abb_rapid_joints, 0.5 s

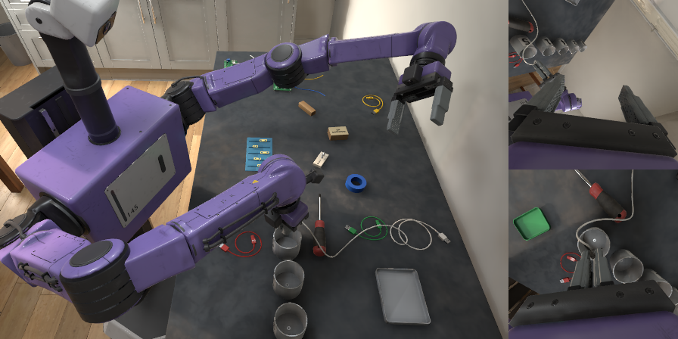R joints 120 7 74 86 97 85 -27, 459 92 124, 4 17 -98, 97 -26 0, 10. L joints 118 37 65 26 130 125 8, 629 313 347, 15 -90 -40, 66 -21 72, 94. Torso joints 610. Base. Camera 611 -335 837, -32 57 -75, 87 49 0
T_ROB_R: MoveAbsJ [119.7,7.1,74.2,86.3,96.7,84.8,-27.1], vmax, fine, tool0;
T_ROB_R: g_MoveTo 9.8;
T_ROB_L: MoveAbsJ [117.5,37.0,65.4,25.9,130.4,125.0,7.7], vmax, fine, tool0;
T_ROB_L: g_MoveTo 94.0;
Set_torso [610.0];
Set_base [0.0,0.0,0.0];

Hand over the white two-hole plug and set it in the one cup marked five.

T_ROB_R: MoveAbsJ [113.9,5.1,71.5,86.5,93.7,78.5,-23.5], vmax, fine, tool0;
T_ROB_R: g_MoveTo 0.1;
T_ROB_L: MoveAbsJ [117.6,37.0,65.4,25.9,130.4,124.9,7.8], vmax, fine, tool0;
Set_base [0.2,0.0,0.0];
